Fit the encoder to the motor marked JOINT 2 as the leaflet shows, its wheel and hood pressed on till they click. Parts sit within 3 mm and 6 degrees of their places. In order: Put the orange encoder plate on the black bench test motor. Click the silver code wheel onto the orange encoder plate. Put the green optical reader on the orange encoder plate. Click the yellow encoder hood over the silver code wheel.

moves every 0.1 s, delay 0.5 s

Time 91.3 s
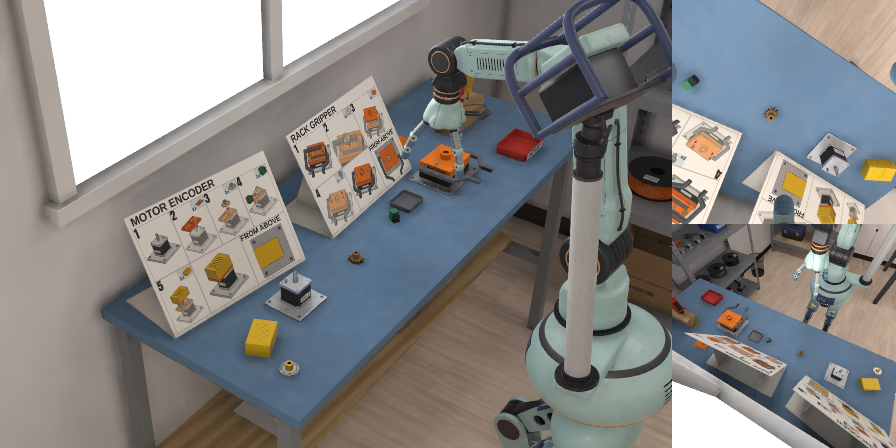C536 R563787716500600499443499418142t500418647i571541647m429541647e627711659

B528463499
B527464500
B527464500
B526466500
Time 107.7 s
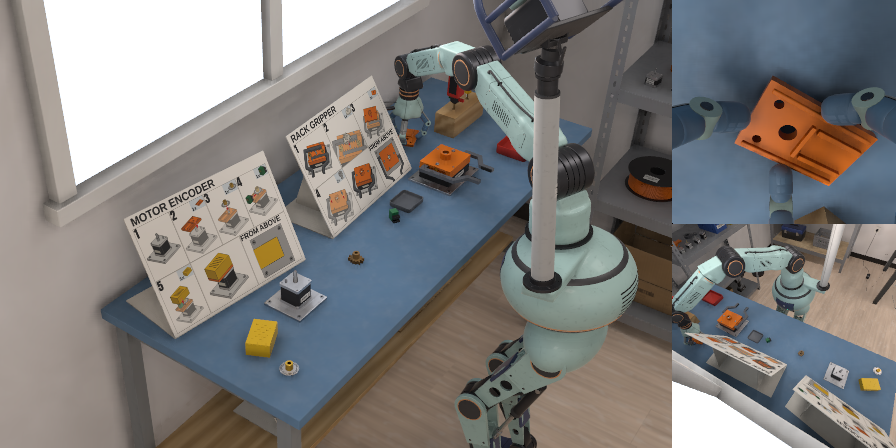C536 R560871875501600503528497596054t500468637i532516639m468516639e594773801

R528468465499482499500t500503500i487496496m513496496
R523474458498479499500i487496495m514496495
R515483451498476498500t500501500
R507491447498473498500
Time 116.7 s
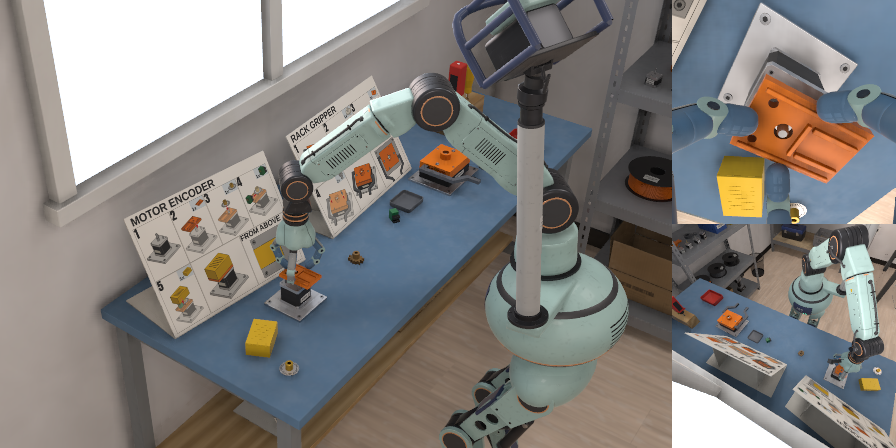C536 R479851684500600499580499441049t500473636i532513638m468513639e553741693

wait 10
R499503500501501500500
R499506500
R499508500
R500509500
R500509500m513498496
R500508500
hold
R500501500
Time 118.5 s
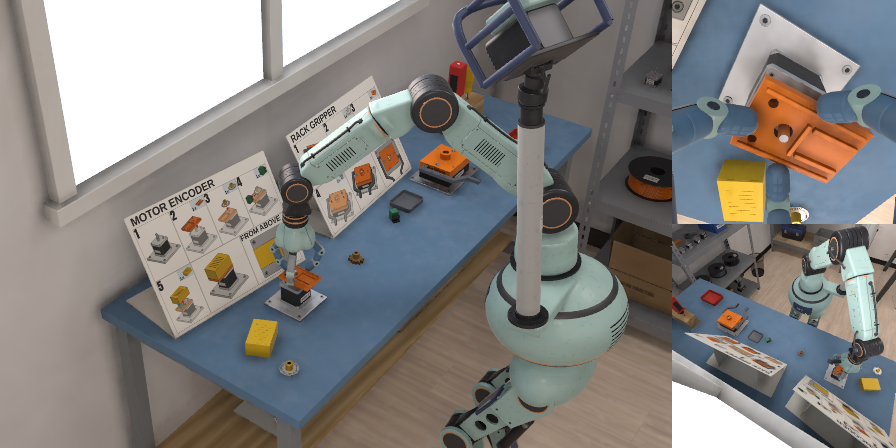C536 R479852684500600500580500440049t500473636i532513638m468513639e553742693

hold
hold
hold
hold
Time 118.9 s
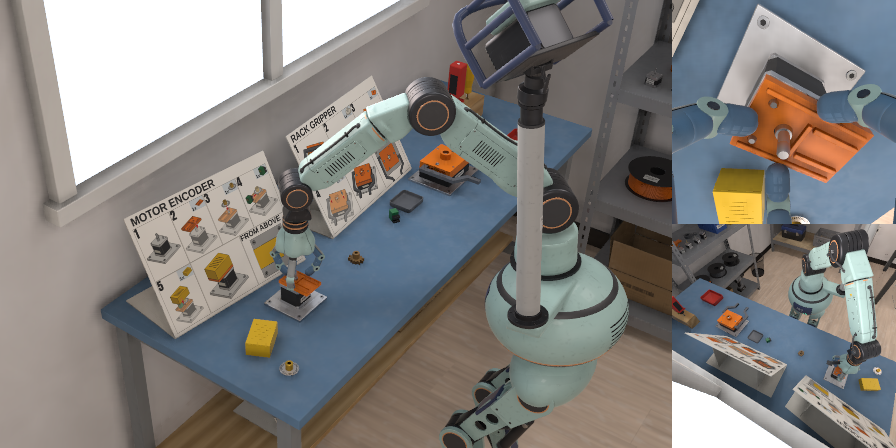C536 R479856684500600500580500440049t500473636i532513638m468513639e551743693

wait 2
Ri488497497m512497496
Rt500496503i494500501m506500501
Rt500488508i503505506m497505506
Rt500484510i508508508m493508508
Rt500484508i508509507m492509506
Rt500484506i504507503
Rt500493502i500503501m499502501
Rt500500501m500501500
Rt500501500
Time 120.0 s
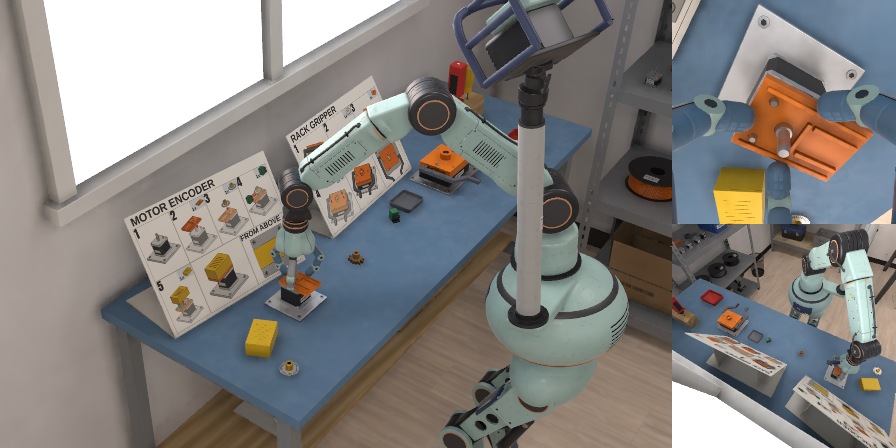C536 R479855684500600500580500440054t500469639i534515642m467515643e551743693

R500500500
R500499500
R500494500
R500489500
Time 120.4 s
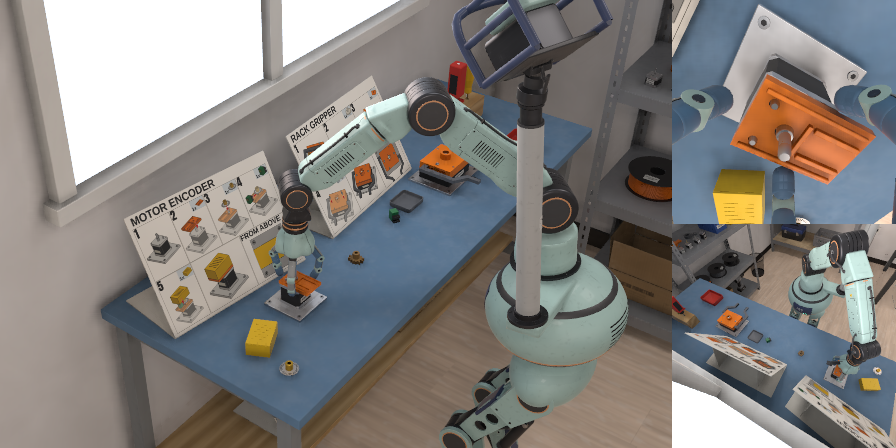C536 R479856684500600500580500440075t500454647i539523647m460522647e551743693

R500485500
R500484500
R500486500
R500490500
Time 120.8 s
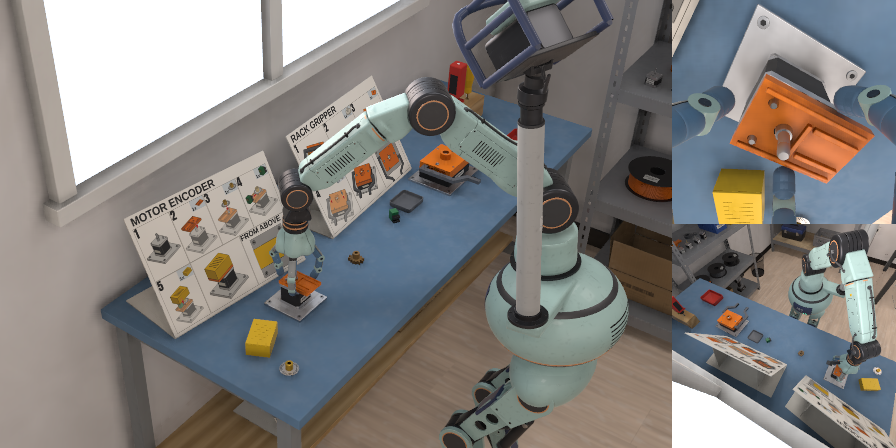C536 R479856684500600500580500440074t500455647i539523647m461523647e551743693

R500495500
hold
hold
R500499490500504500500t500506494i492495489m508495490
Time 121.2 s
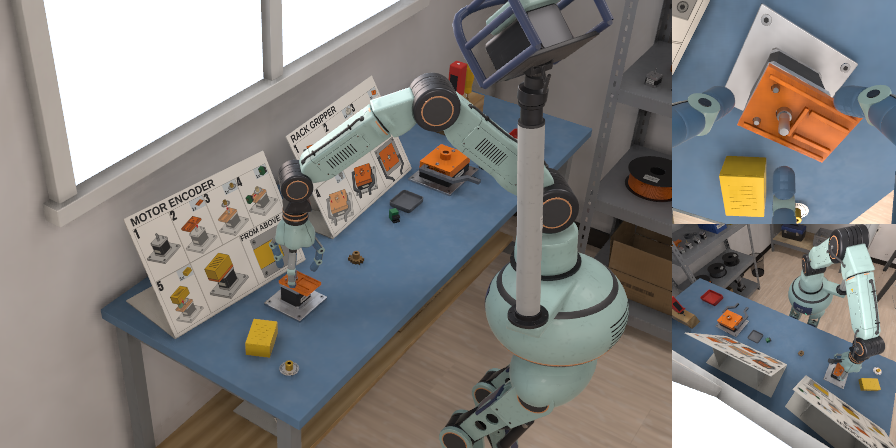C536 R479849684500600500580500440074t500455646i539523647m461523647e553741693

R500497478500509500500t500511490i489493486m511494487
R501495465500514500500t500512488i490494488m510494488
R501494455500519500500t500511492i492495494m508495494
R500495450500521500500i497498498m503498498
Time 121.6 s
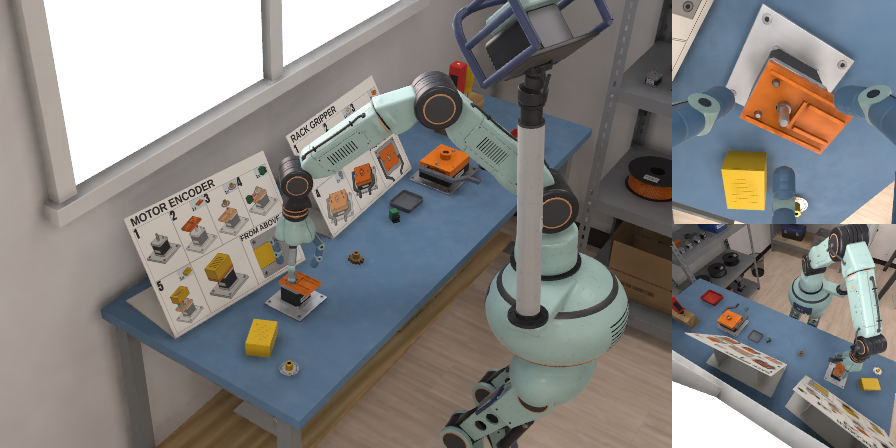C536 R479847684500600500580500440074t500455646i539523647m461523647e554740693

R501497448500521500500i497498499m503498499
R501500447499522500500t500498503i497498499m503498499
R500503447499523500500t500496503i493496497m507496497
R500507449499523500500t500501499i499500500m501500500
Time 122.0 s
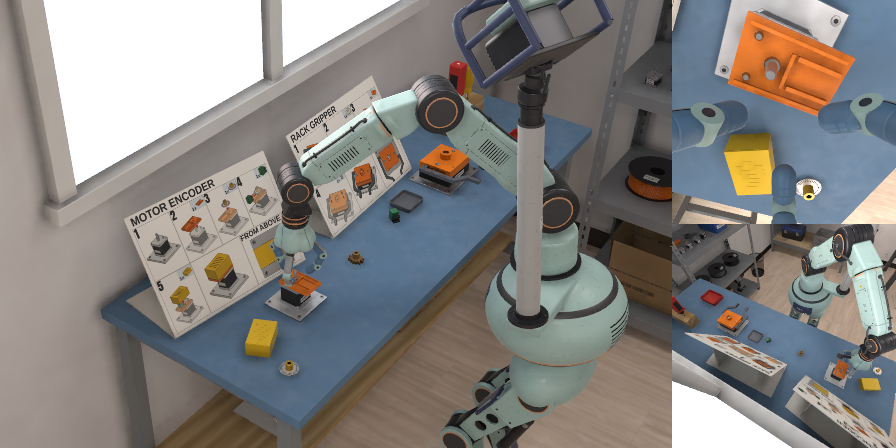C536 R479846673500600500569500428048t500468635i527516634m473516634e554740689

R500509451499522500500t500503497i502501501
R501513459499518500500
R501516471500513500500
R500516485500507500500
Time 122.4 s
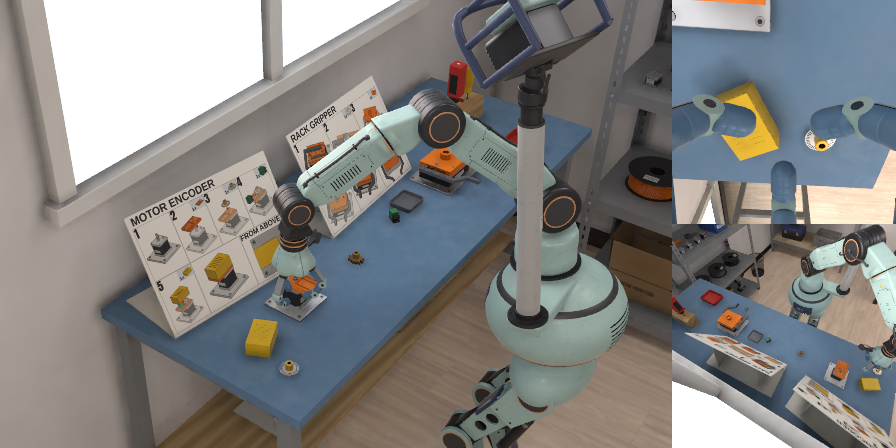C536 R479845650500600500541500409039t500471635i523513632m477513632e553743678

R499514495
R500509500
hold
hold
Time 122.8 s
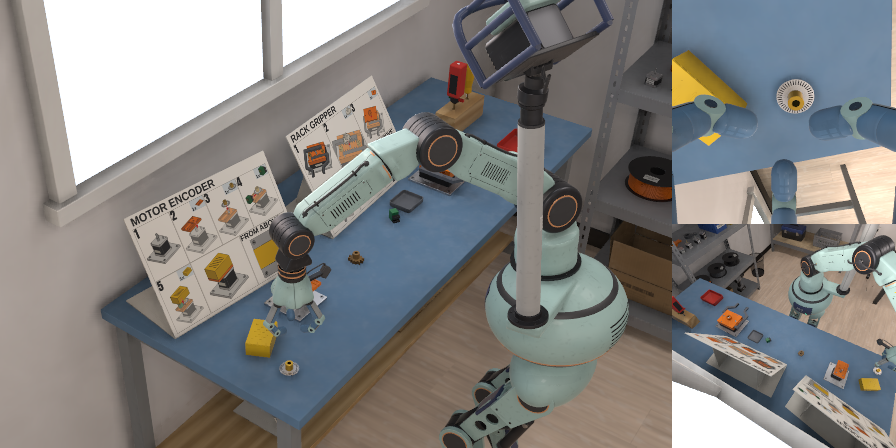C536 R479850630501600501513501401037t500473633i523513632m478513632e551750667

hold
hold
R498510499
R496521497499500501500
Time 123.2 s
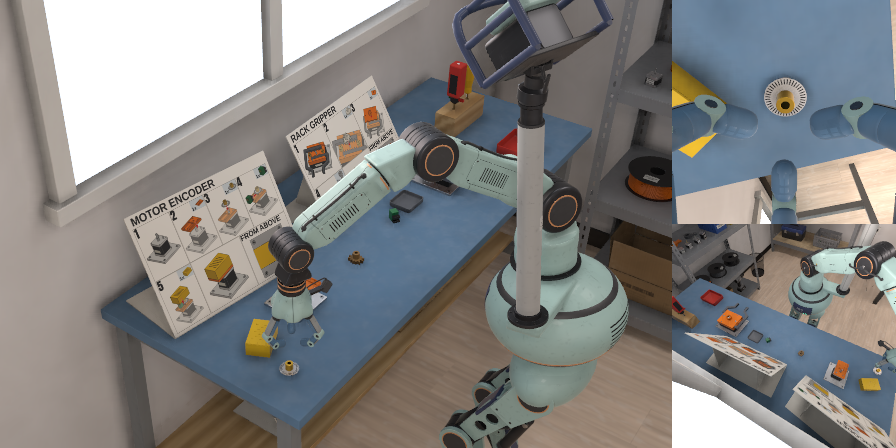C536 R479855628501600501509501400038t500473633i523513632m477513632e549754664

R495528495
R496529495
R498525497
R499520499
R499515500
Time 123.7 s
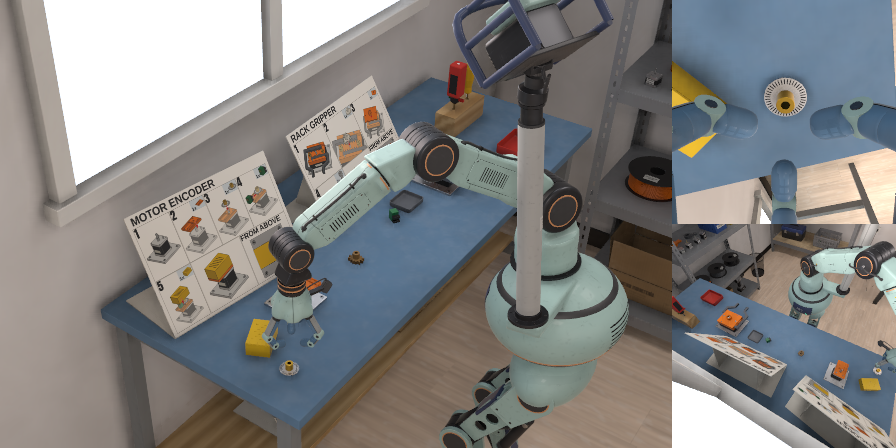C536 R479856628501600500509500400038t500473633i523513632m477513632e548755664

R500512500
R500506500
hold
hold
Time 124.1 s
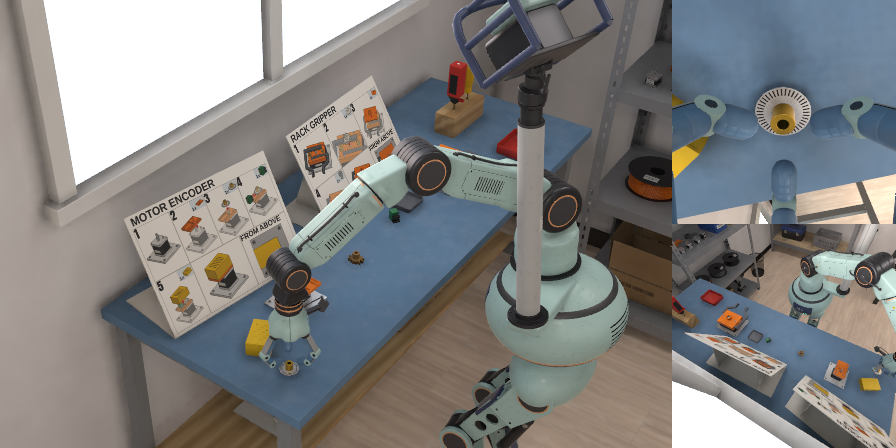C536 R477868626500600500509500400038t500473633i523513632m477513632e545762662

Rt500506500i495497500m505497500
Rt500512500i490494500m510494500
Rt500509500i492496500m507496500
Rt500501498i497498498m503498498
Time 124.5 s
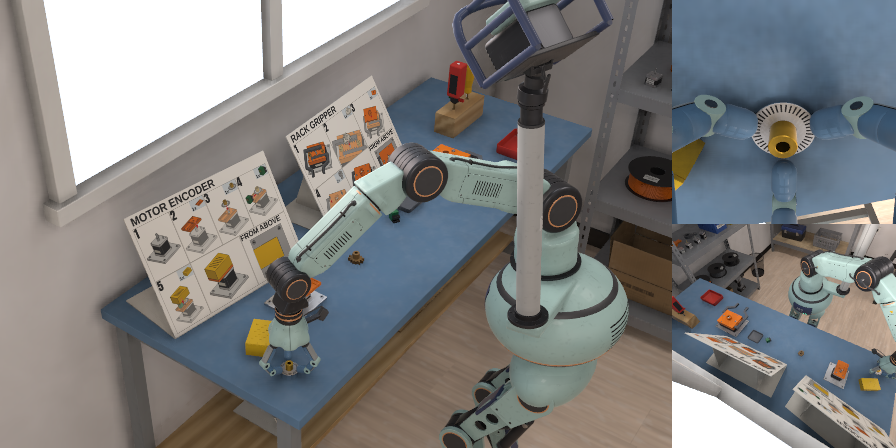C536 R477873626500600500509500400038t500473633i523513632m477513632e544765661

Rt500501500i496498500m503498500
Rt500502500
hold
Rt500501499i498499498m502499498
Rt500503497i495497495m505497495
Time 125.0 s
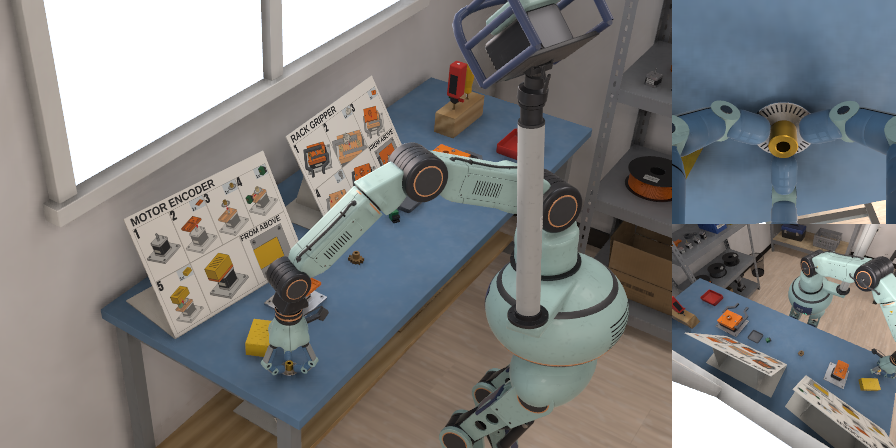C536 R477873626500600500509500400020t500483633i516509633m484509633e544765661

Rt500505496i492495494m508495494
R500499500i493496495m507496496
R500493500t500505498i493496496
R501486501
